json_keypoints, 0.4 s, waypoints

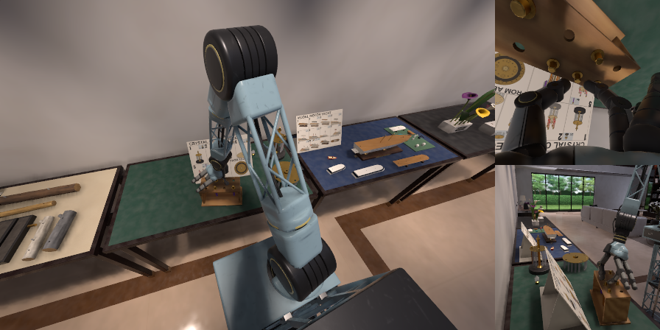R 648 121 176, 37 12 -92, -20 98 4, 23, tips 0 -25 176, 30 125 156, 0 21 178, -30 125 157. Base. Head -22 48. Camera 13 174 963, 62 -25 -74, -38 -93 0
{"arm": {"points": [603.9, 107.3, 287.1, 652.6, 100.2, 175.6, 643.9, 142.2, 177.4], "thumb": [0.0, -24.8, 175.6], "index": [30.3, 125.1, 156.5], "middle": [0.0, 21.4, 178.4], "ring": [-30.3, 124.6, 157.1]}, "base": [0.0, 0.0, 0.000], "head": [-0.385, 0.837]}

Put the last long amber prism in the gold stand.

{"arm": {"points": [604.3, 106.6, 275.6, 651.7, 106.1, 164.4, 645.8, 134.8, 165.6], "thumb": [0.0, -18.9, 175.6], "index": [30.3, 126.0, 156.0], "middle": [0.0, 13.0, 177.9], "ring": [-30.3, 124.9, 156.9]}, "base": [-0.4, 0.0, 0.000], "head": [-0.382, 0.837]}
